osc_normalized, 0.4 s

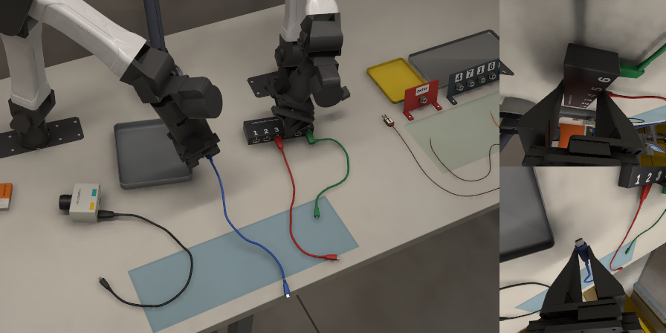R 267 17 77, 21 39 -90, -4 92 39, 17. L 210 227 21, -6 -49 -87, 99 -12 0, 50. Camera 1041 -243 1063, -56 26 -78, 35 93 6

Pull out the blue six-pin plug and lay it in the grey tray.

[-0.241, -0.439, -0.025, 0.020, 0.113, 0.229, 0.83, 0.000, 0.000, 0.000, 0.000, 0.000, 0.000, -0.06]
